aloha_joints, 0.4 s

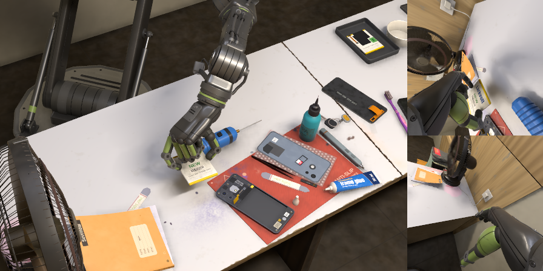R joints 108 14 -80 108 -106 100 -89, 425 28 303, 0 0 -100, 100 0 0, 96, tips 15 -12 123, 21 106 124, 4 106 125, -13 107 122, -28 104 102. L joints 28 56 -11 77 73 -60 -64, 555 493 65, 33 30 -89, -67 74 0, 37, tips 13 -11 112, 15 -82 111, 6 -45 63, -10 -43 56, -22 -42 51. Torso joints 352. Camera 1325 641 1065, -65 -11 -76, -24 97 6
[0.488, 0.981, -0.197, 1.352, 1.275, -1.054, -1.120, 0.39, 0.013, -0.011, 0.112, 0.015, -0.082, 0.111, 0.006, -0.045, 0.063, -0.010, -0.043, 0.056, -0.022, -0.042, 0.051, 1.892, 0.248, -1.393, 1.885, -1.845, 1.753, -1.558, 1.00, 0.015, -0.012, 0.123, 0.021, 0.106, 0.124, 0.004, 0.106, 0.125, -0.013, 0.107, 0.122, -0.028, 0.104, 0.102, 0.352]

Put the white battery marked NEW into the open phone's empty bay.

[0.667, 0.955, -0.220, 1.027, 1.172, -1.017, -1.117, 0.23, 0.015, -0.030, 0.108, 0.017, -0.065, 0.107, 0.006, -0.045, 0.063, -0.010, -0.043, 0.056, -0.021, -0.042, 0.051, 1.892, 0.249, -1.393, 1.885, -1.845, 1.753, -1.558, 1.00, 0.015, -0.012, 0.123, 0.021, 0.106, 0.124, 0.004, 0.106, 0.125, -0.013, 0.107, 0.122, -0.028, 0.104, 0.102, 0.352]
